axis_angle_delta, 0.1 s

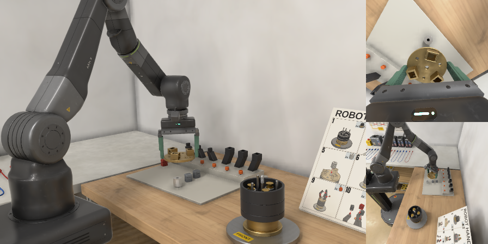R 559 11 99, 0 0 -100, -69 73 0, 103. Base. Camera -393 -896 466, 72 67 -19, 67 -74 -4

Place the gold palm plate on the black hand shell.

position: -2.1 -5.6 1.3; rotation: 0.00 0.00 -1.00 12.5; gripper: 9.3
base: 0.0 0.0 0.0
